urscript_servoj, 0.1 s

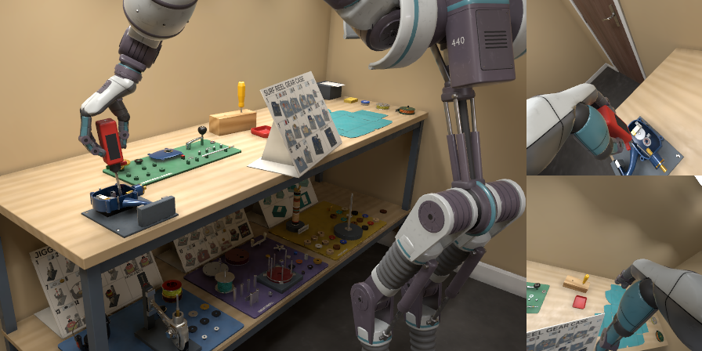R joints 119 21 -63 112 70 -114 81, 597 68 567, 0 0 -100, 100 0 0, 119, tips 21 -14 152, 30 130 154, 6 130 155. L joints 47 124 -69 114 71 -54 113, 276 812 195, 0 -13 -99, 16 -98 12, 36, tips 21 -29 153, 29 -85 154, 5 -86 154. Torso joints 501. Base. Camera -923 989 584, 83 -42 -37, -44 -90 3
servoj([2.0818, 0.3652, -1.0982, 1.9570, 1.2241, -1.9819, 1.4108]) # right
rq_move(0) # right
set_thumb([0.021, -0.014, 0.152]) # right
set_index([0.030, 0.130, 0.154]) # right
set_middle([0.006, 0.130, 0.155]) # right
servoj([0.8216, 2.1563, -1.2045, 1.9890, 1.2329, -0.9386, 1.9742]) # left
rq_move(179) # left
set_thumb([0.021, -0.029, 0.153]) # left
set_index([0.029, -0.085, 0.154]) # left
set_middle([0.005, -0.086, 0.154]) # left
set_torso([0.501])
set_base([0.000, 0.000, 0.0000])

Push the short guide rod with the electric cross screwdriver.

servoj([0.8222, 2.1583, -1.2044, 1.9906, 1.2340, -0.9386, 1.9736]) # left
rq_move(210) # left
set_thumb([0.024, -0.063, 0.142]) # left
set_index([0.029, -0.062, 0.147]) # left
set_middle([0.006, -0.074, 0.150]) # left
set_base([0.000, 0.000, -0.0003])
